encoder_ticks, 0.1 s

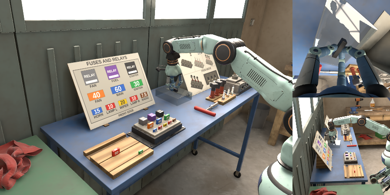R joints 9 47 44 -10 79 89, 630 -147 71, -3 -20 -98, -9 -98 20, 6, tips 0 -19 146, 5 5 146, -6 5 146. Torso joints 186. Base. Camera -96 867 507, 63 -67 -38, -72 -70 4
2145,2583,2549,1929,2943,3059,6,0,-19,146,5,5,146,-6,5,146,186,0,0,2048

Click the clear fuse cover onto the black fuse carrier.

2144,2566,2559,1928,2949,3059,19,0,4,133,-21,-12,123,20,-12,123,186,0,0,2048
